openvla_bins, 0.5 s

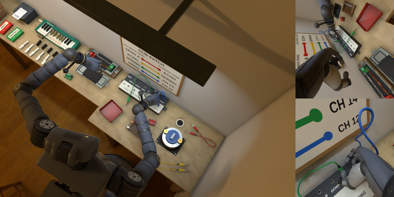R 28 -51 1702, -9 -52 85, 100 -4 9, 13, tips 17 27 106, 17 66 108, 7 44 72, -10 41 61, -22 40 57. L -312 -202 1587, 17 -22 96, -78 -63 -1, 13, tips 17 -27 107, 17 -67 107, 6 -44 74, -10 -40 66, -21 -39 59. Base. Camera 1647, 2 -37 -93

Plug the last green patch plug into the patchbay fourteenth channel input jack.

130 132 110 128 128 128 34 128 128 128 128 128 128 128 127 129 128 128 131 128 128 130 128 128 128 128 128 128 34 128 128 128 128 128 128 128 128 128 128 128 128 128 128 128 128 128 128
